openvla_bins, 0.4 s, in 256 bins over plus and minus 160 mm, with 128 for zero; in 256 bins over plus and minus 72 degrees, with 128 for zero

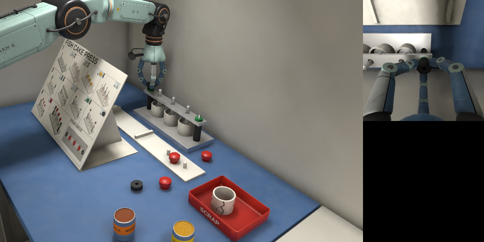R -112 -140 1243, -10 88 46, -17 -47 86, 27, tips 0 -21 146, 19 11 146, -18 11 146. Base. Camera 595, 9 -88 -47

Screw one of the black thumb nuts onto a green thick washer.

127 128 128 119 206 169 20 128 136 124 118 124 121 136 124 122 128 128 128
